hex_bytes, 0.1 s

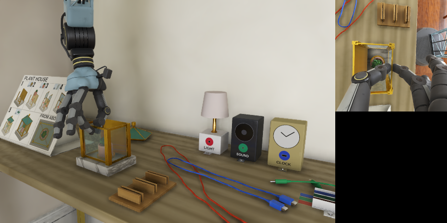R -218 186 716, 18 95 -27, -57 -12 -81, 0, tips 0 -11 175, 30 95 176, 0 9 178, -30 95 176. Camera 318, 0 19 98, 100 0 0

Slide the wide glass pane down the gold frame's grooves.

7FD7FD809800800800FFF800800800800800800800800800800800800
